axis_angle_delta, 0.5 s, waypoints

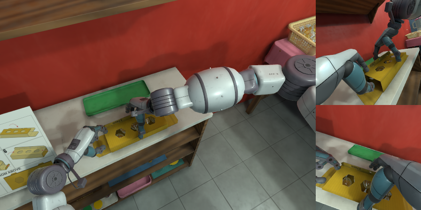R 824 97 58, -5 33 -94, 99 -12 -9, 119, tips 22 -16 149, 30 133 151, 6 135 151. L 816 245 62, 21 -51 -83, -69 53 -49, 26, tips 21 -26 153, 22 -90 155, 9 -54 93. Base. Camera 397 222 782, 51 -29 -81, -51 -86 -1

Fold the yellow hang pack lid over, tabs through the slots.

right position: 0.0 -0.1 -2.2; rotation: 0.77 -0.37 -0.51 0.4; thumb: 0.0 -0.5 -0.1; index: 0.0 0.4 -0.2; middle: 0.0 0.3 0.0
left position: 0.0 0.0 0.0; rotation: -0.38 0.64 -0.67 0.2; gripper: 2.7; thumb: 0.0 0.0 0.0; index: 0.0 0.0 0.0; middle: 0.0 0.0 0.0
base: 0.0 0.0 0.0
